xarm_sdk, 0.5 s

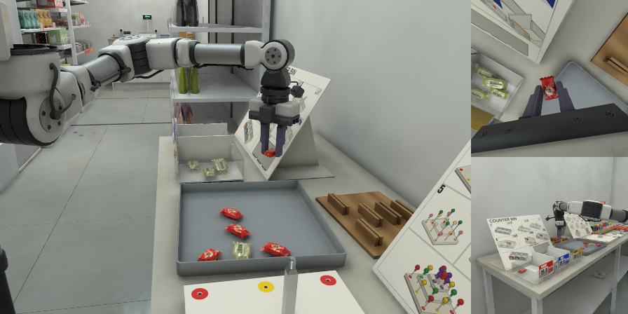R 747 6 954, 0 0 -100, 50 -87 -1, 27. Base. Camera 274 -707 1247, 44 83 -35, 89 -46 2
arm.set_servo_cartesian([746.8, 6.0, 954.2, -179.7, 0.0, 29.7])
arm.set_gripper_position(211)
base.move(0.0, 0.0, 0.0)

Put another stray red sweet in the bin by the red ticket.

arm.set_servo_cartesian([751.8, 129.6, 962.2, -179.9, 0.1, 44.2])
arm.set_gripper_position(180)
